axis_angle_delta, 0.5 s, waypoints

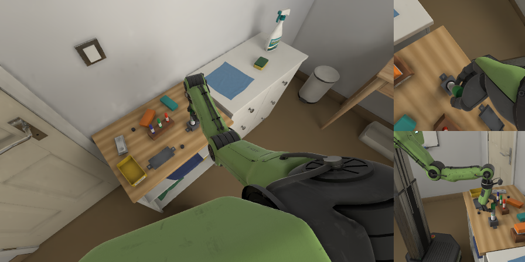R 589 -169 125, 43 37 -83, -65 -50 -56, 29, tips 17 26 124, 24 69 126, 5 70 125, -10 40 64. Camera 112 -23 814, 47 -17 -87, -34 -94 0

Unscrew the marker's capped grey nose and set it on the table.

position: 0.1 -0.4 0.1; rotation: 0.00 -0.02 1.00 59.7; gripper: 1.2; thumb: -0.2 1.6 -0.4; index: -0.1 -1.3 -0.3; middle: 0.1 -1.0 -0.3; ring: 0.0 0.1 -0.5
